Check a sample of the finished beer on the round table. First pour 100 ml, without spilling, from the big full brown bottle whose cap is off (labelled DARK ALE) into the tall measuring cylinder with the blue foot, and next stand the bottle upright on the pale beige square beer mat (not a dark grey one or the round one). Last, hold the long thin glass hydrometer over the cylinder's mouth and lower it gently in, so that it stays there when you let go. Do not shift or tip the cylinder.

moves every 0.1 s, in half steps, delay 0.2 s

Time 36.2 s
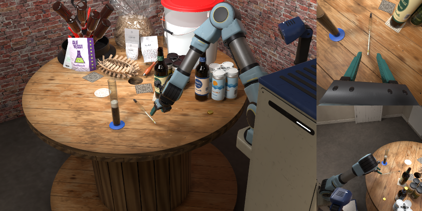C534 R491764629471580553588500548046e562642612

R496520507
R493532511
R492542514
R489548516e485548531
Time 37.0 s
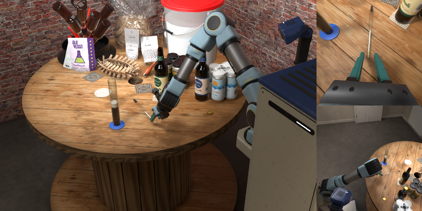C534 R488778634471580552588500548030e557654619

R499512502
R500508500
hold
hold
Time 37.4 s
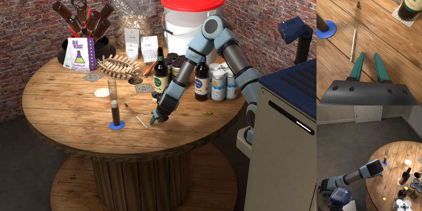C534 R488782634471580552588500548030e555658622

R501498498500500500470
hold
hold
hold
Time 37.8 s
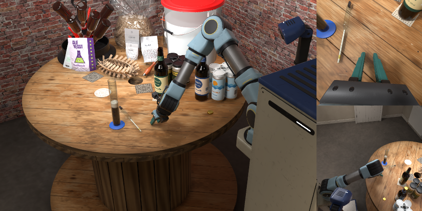C534 R488783634471580552588500548020e555659622

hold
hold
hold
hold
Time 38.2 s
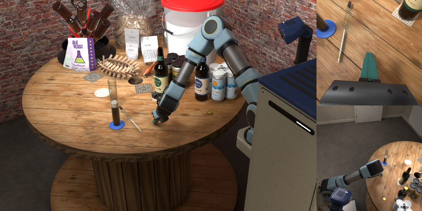C534 R488783634471580552588500548000e555659622

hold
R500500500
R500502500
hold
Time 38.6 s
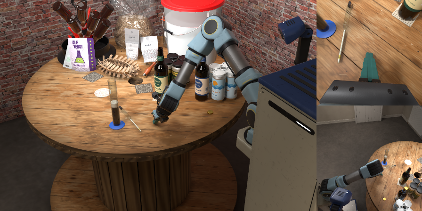C534 R488783634471580552588500548000e555659622

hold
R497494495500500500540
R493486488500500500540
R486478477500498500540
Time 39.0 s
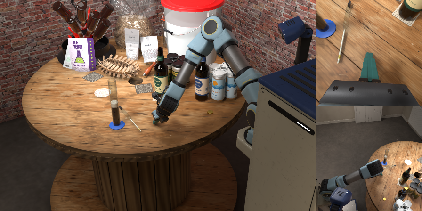C534 R488783634471580552588500548000e555659622

R479472465500498500535e484482481
R468470452e475484477
R460470443e468488473
R456478440499498502500
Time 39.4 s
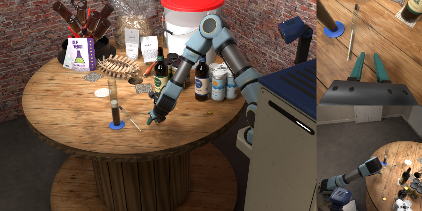C534 R484778628471580552587500549033e553656619

R461484446
R473490462
R484492477
R494496490
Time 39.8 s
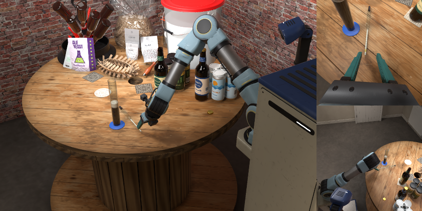C534 R475774617470580552587501550045e546654613

hold
hold
R500498500
R500500500500500500485
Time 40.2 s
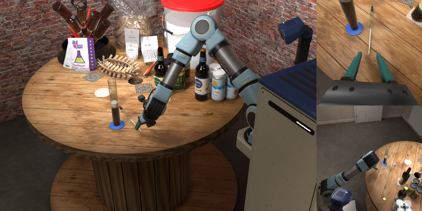C534 R474773615470580552587501550045e543654612

R499504504
R496508507
R492516512
R491524516
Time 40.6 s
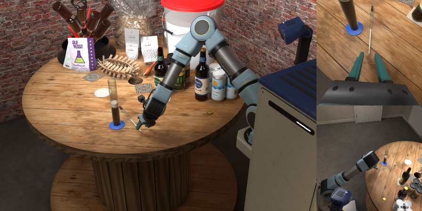C534 R473774615470580552587501550030e543655612

R494526515e493528517
R494524513
R498520508
R499516502
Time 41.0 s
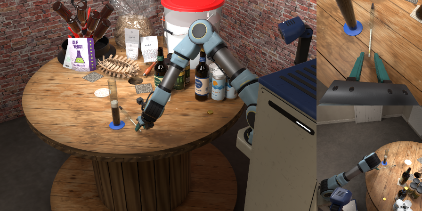C534 R471779618470580552587501549030e541659614

R499508502
R500504500
hold
hold
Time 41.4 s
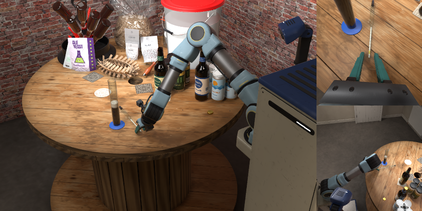C534 R471783619470580552587501550030e540663615

R500500500500500500470
hold
hold
hold
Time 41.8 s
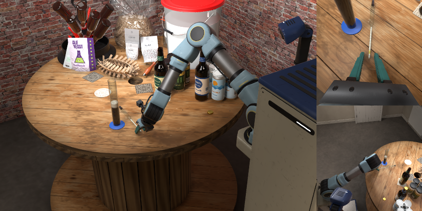C534 R471783619470580552587501549030e540663615

hold
hold
hold
hold
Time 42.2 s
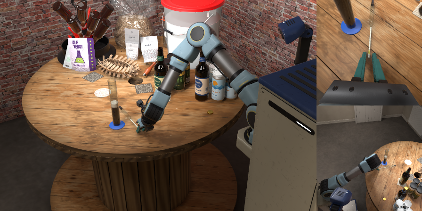C534 R471783619470580552587500549013e540663615

hold
hold
hold
hold
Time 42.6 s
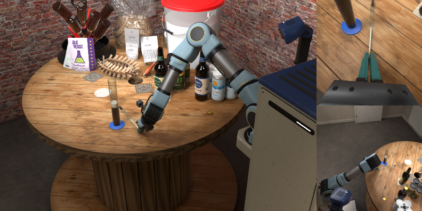C534 R471783619470580552587501549005e540663615

R502496501
R502490501
R500480500
R498474499498502501500
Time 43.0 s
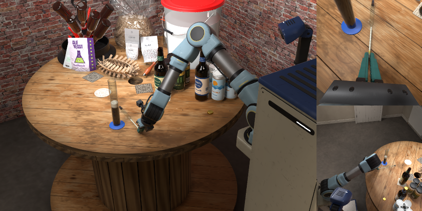C534 R471783619470580552587501550005e540663615

R498468501496508507500
R497464503495512511500e522484504
R493464502493516517500
R491468502490522520500
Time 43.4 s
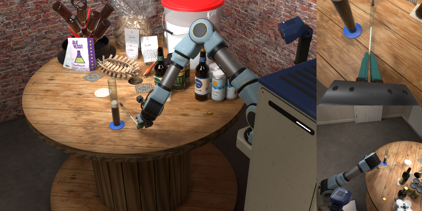C534 R470777620469580551589505546005e542659614

R489470501488524522500
R491472502485526523500
R493474502485526523500
R494476500485526523500e523502515
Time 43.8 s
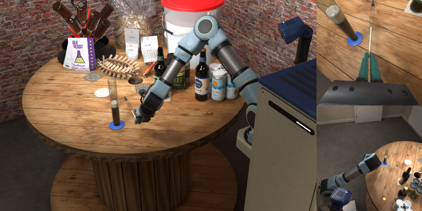C534 R468770620466580550593521530005e547656616

R494476500485526523500e523504515
R494476500483526522500e522504512
R492476498483526522500e522502512
R494476498483526522500
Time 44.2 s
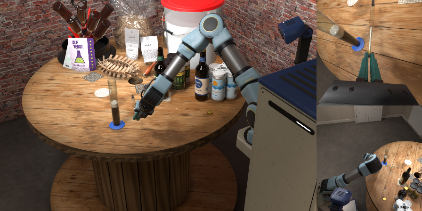C534 R467765620462579548592539507005e552656618

R494474498484526520500
R494472500484526520500
R491468502483526522500
R493462504483526522500e526500511
